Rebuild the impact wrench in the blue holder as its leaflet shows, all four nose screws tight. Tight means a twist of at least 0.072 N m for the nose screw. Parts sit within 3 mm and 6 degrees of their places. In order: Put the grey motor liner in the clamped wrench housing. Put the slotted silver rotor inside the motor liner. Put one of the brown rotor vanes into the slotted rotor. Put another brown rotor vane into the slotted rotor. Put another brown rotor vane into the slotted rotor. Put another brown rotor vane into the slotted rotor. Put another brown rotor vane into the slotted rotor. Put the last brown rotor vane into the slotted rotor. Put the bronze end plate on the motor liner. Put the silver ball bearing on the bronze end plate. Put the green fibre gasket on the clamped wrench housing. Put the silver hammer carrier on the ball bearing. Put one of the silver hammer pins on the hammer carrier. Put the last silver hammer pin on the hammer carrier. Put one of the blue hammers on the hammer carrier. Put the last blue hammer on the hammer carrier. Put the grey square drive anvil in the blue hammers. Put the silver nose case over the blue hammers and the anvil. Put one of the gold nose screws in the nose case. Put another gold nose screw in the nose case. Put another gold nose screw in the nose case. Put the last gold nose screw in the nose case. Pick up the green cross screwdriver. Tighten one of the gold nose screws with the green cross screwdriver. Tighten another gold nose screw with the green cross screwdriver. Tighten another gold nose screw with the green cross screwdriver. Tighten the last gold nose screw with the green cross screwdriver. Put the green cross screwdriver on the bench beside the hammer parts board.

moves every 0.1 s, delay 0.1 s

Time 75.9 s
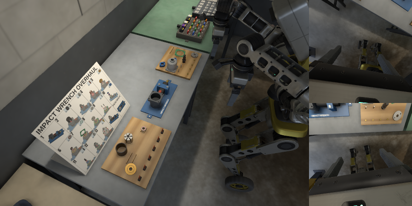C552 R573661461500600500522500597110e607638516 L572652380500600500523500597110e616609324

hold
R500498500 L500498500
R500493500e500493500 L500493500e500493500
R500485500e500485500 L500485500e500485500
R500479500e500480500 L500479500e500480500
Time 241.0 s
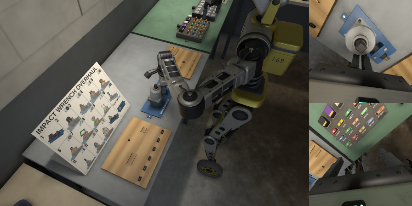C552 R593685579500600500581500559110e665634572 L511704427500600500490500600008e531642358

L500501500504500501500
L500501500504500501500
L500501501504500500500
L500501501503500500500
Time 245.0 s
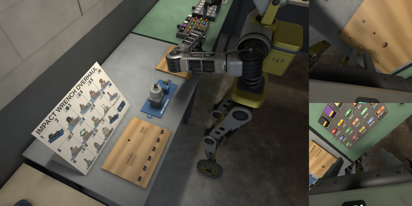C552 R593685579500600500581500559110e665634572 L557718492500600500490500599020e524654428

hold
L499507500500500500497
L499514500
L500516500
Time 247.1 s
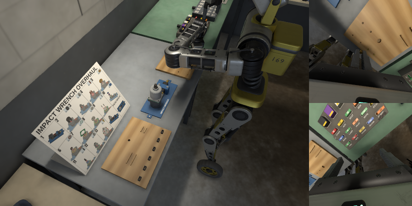C552 R593685579500600500581500559110e665634572 L556701491500600501489499599008e522647428

L486472486500489499500
L479490479500484499500
L476498476499482500500
L476500476499481500500
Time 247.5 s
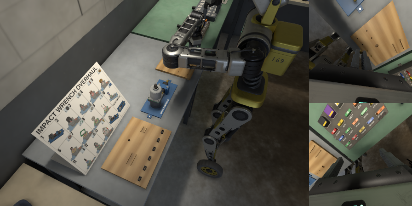C552 R593685579500600500581500559110e665634572 L548690483500600500467500594008e518640417

L476500477500481500500
L475500477500481500500
L476501476500482500500
L476501476500482500500
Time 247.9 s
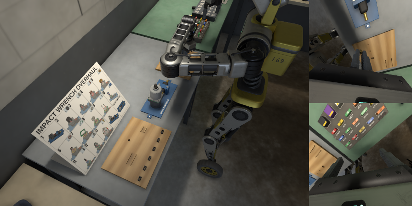C552 R593685579500600500581500559110e665634572 L538690474500600500444500583008e516640407

L476500476500481501500
L476500476499481500500
L476500476499482500500
L475500477500482500500
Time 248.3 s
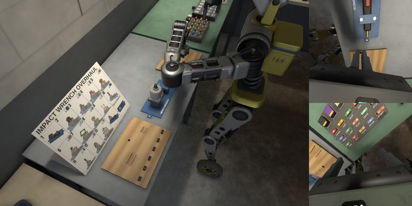C552 R593685579500600500581500559110e665634572 L526690462500600500421500561008e517640390

L476500477500482500500
L476500476500481500500
L476500476500481501500
L476500476500482501500
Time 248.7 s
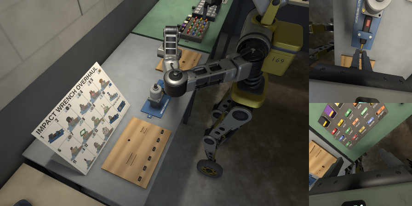C552 R593685579500600500581500559110e665634572 L515690451500600500407500535008e520640379

L476500476499482500500
L476500477499481500500
L476500477500481500500
L476501477500483500500
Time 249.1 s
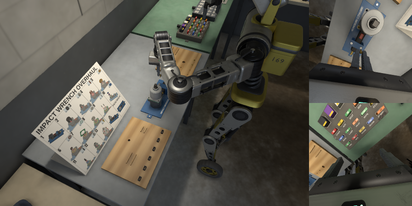C552 R593685579500600500581500559110e665634572 L504690441500600500400500507008e523639371

L480507480500486500500
L486513485500489501500
L492520492500493501500
L497524498
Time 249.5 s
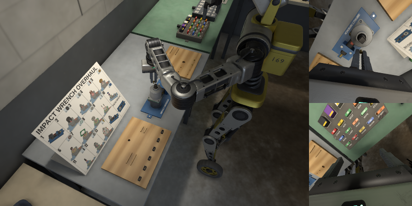C552 R593685579500600500581500559110e665634572 L498696434500600500401500490008e525641367

L500523500
L500519500
L500511500
hold
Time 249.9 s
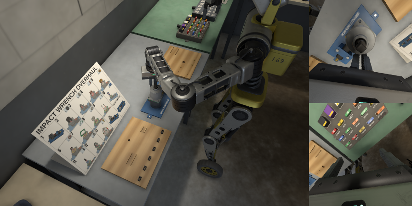C552 R593685579500600500581500559110e665634572 L498704434500600500401500490008e525644367

hold
L500500500
hold
L499501500500500501500
L499503501500500502500
L500505500500500502500
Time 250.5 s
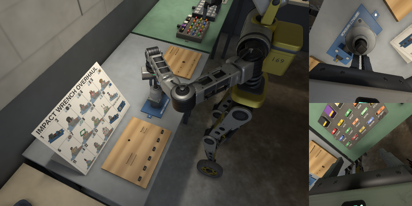C552 R593685579500600500581500559110e665634572 L497704434499600500401499490008e525644367

L500506500
L500507500
L500506500
L500504500
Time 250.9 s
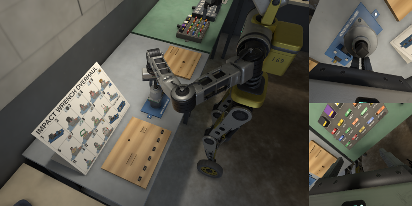C552 R593685579500600500581500559110e665634572 L497707434497600500401497490008e526645367

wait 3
L500500501500500500514
L500500501500500500506
hold
hold
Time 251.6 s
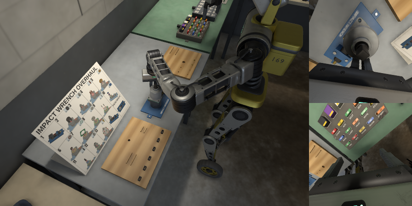C552 R593685579500600500581500559110e665634572 L498708434497600500401497490008e525646367

hold
hold
hold
L500500499
L500495499
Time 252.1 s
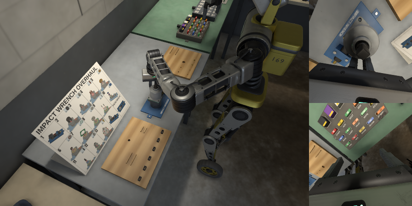C552 R593685579500600500581500559110e665634572 L497708434497600500401497490014e525646367

L500486500
L501474502
L504463504
L512466513
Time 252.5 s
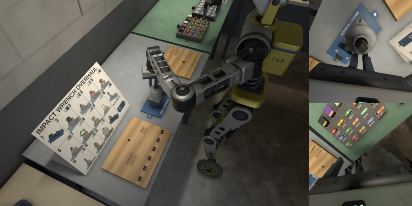C552 R593685579500600500581500559110e665634572 L498699435497600500401497490014e525642367

L523479526e491491516
L530490534
L533497537500500499500
L534500538500500499506
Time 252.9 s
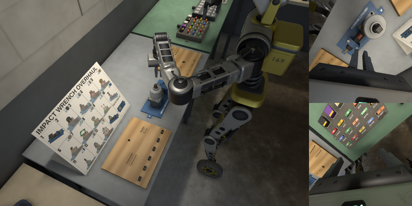C552 R593685579500600500581500559110e665633572 L509691446497600500401497490014e521640377

L534500538
L534500537
L534500537500500499500
L533501537
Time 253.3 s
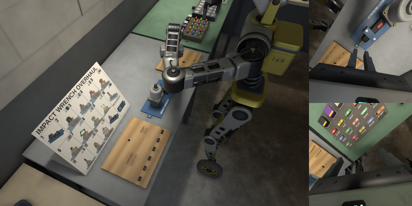C552 R593685579500600500581500559110e665633572 L524691463498600500401498490020e517642394

L533501538
L534500538
L533500537
L533500537501500499500
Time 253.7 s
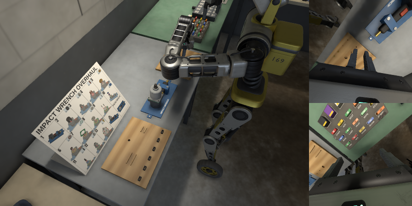C552 R593685579500600500581500559110e665633572 L539691480499600500401498490020e518643414

L533500537
L533502537
L533506536
L526518529500500499500
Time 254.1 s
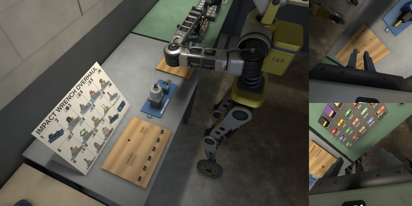C552 R593685579500600500581500559110e665633572 L554691496499600500401499490020e524644434

L515535517
L506544507
L502546502
L500540500
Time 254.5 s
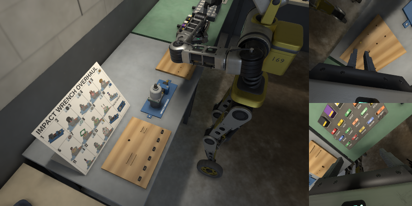C552 R593685579500600500581500559110e665633572 L560707503500600499401500489020e528652439

L499529500
L499517499
hold
L500501500
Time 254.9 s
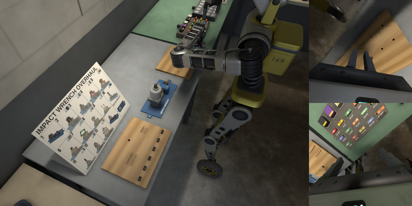C552 R593685579500600500581500559110e665633572 L560718503500600500401500489020e530657438

hold
hold
L500507500500500500497
L499513500
L499515500
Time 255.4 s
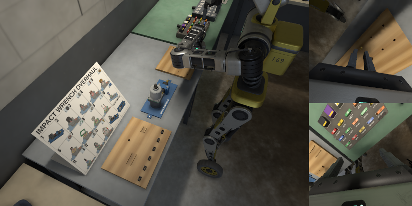C552 R593685579500600500581500559110e665633572 L560720503500600500401500490017e530658438

L500513500
L500508500
hold
hold
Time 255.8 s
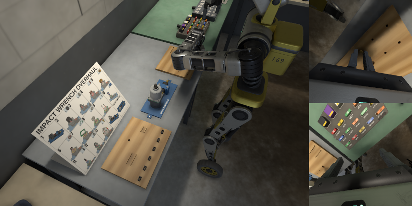C552 R593685579500600500581500559110e665633572 L560725503500600500401500490017e531660438

L500500500500500500483
hold
hold
hold
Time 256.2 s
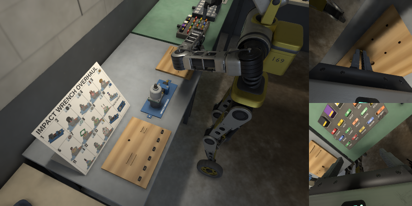C552 R593685579500600500581500559110e665633572 L560725503500600500401500490008e531660438

L500499500
L500493500
L500485500
L500476500
L500469500
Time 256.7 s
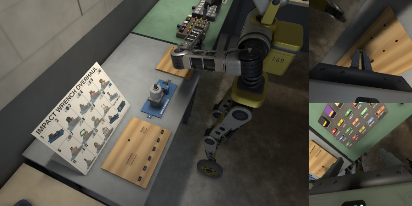C552 R593685579500600500581500559110e665633572 L560719503500600500401500490008e530657438

L500460500
L500452500
L500448500
L500448499
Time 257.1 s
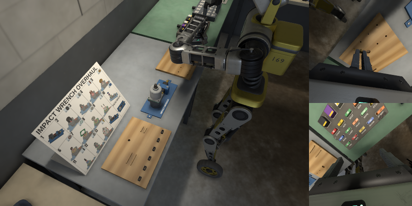C552 R593685579500600500581500559110e665633572 L559698503500600500401500489008e527647439

L497451496500498500500
L492457490500495500500e492469492
L483474479500489500500e487475478
L476491470499484500500e485490468
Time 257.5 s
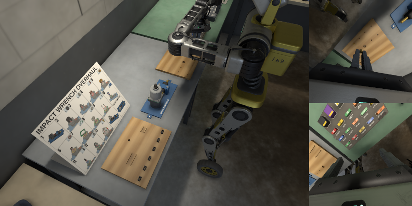C552 R593685579500600500581500559110e665634572 L556680498500600501402500481008e523635434

L472499467499482500500e485498462
L472501466500482500500
L473500467500482500500
L473500466499482500500
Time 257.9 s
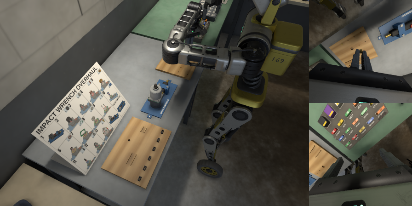C552 R593685579500600500581500559110e665634572 L545680485500600501410500457008e518635421

L472500466499482500500
L472500467500481500500
L472500467500481500500
L472500466499482500500
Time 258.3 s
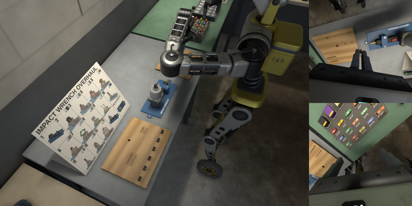C552 R593685579500600500581500559110e665634572 L531680468500600501428500431008e516635398

L473500466499482500500
L473500467500482500500
L472501467500482500500
L472501467500482500500
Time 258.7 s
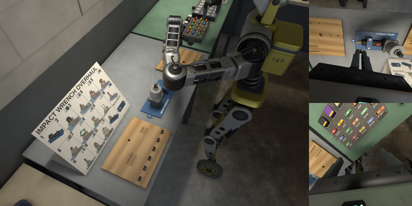C552 R593685579500600500581500559110e665634572 L518680453500600500450500413008e519636382

L472500467500482500500
L472499466499482500500
L473500466499482500500
L473500467500482501500
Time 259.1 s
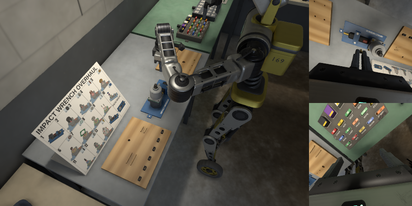C552 R593685579500600500581500559110e665634572 L507680440501600500473500404008e522636372

L472500467500482501500
L473501467500482500500
L476504471500484500500
L480509476499487500500
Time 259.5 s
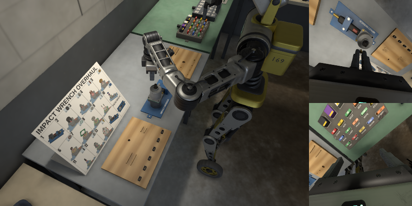C552 R593685579500600500581500559110e665634572 L494681424500600501503501400008e528636361

L488516485499492500500
L495522494e503504496
L499525499e501504499
L500526500e501510500
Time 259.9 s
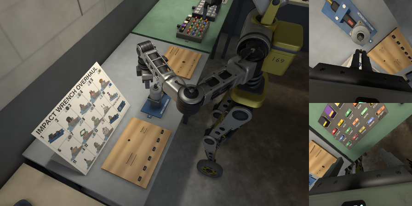C552 R593685579500600500581500559110e665634572 L491690420500600500510500401008e529638359

L500526500e501511500
L500526500
L500523501
L500519500
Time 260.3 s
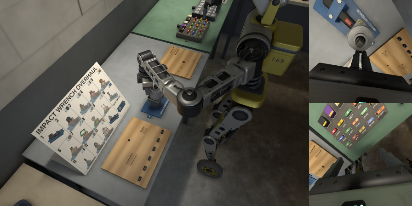C552 R593685579500600500581500559110e665634572 L491701420500600500510500401008e530642360

L500511500
hold
hold
L499501500502500501500
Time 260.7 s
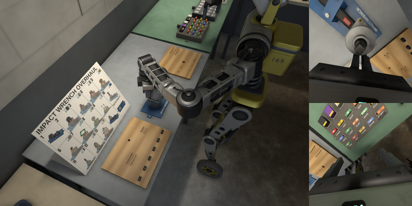C552 R593685579500600500581500559110e665634572 L491704420500600500510500400008e530643360

L498503499503500501500
L499505499
L500506500
L500506500
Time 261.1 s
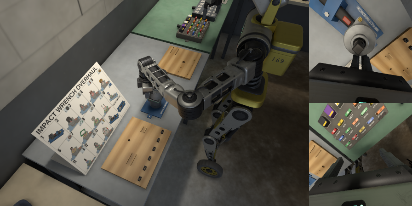C552 R593685579500600500581500559110e665634572 L490706420499600502510502401008e530643359

L500506500
L500504500
hold
hold
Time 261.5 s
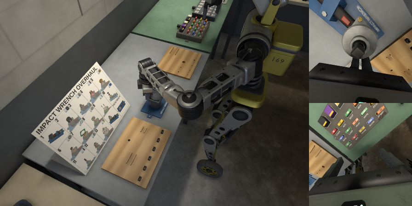C552 R593685579500600500581500559110e665634572 L490708420499600502510502401008e530644359

L500500500500500500515
L500500500500500500506
L500498500
L500490500
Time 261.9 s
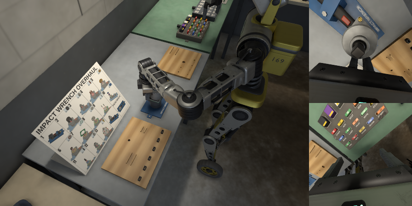C552 R593685579500600500581500559110e665634572 L490707420499600502510502401014e530644359

L500480500
L500467500
L501458501
L507456509500498499500
